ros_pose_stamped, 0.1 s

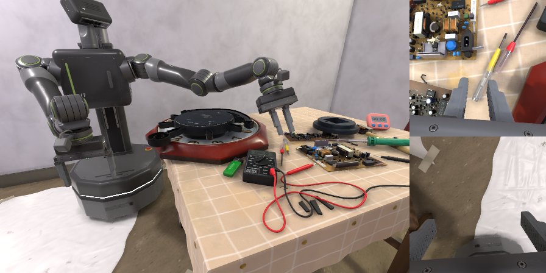R 599 25 493, 0 0 -100, 0 -100 0, 110. L 714 612 597, 50 10 -86, -23 -94 -24, 24. Camera 1150 207 795, -89 28 -36, 32 95 -3
right_pose: {position: {x: 0.5986, y: 0.0251, z: 0.4925}, orientation: {x: 1.000, y: 0.000, z: -0.001, w: 0.001}}
right_gripper: {position: 0.1100}
left_pose: {position: {x: 0.7141, y: 0.6121, z: 0.5968}, orientation: {x: -0.954, y: 0.146, z: -0.248, w: 0.090}}
left_gripper: {position: 0.0240}

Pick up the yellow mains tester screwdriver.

right_pose: {position: {x: 0.5986, y: 0.0250, z: 0.4924}, orientation: {x: 1.000, y: 0.000, z: -0.001, w: 0.000}}
left_pose: {position: {x: 0.7128, y: 0.6102, z: 0.5973}, orientation: {x: -0.951, y: 0.173, z: -0.242, w: 0.088}}
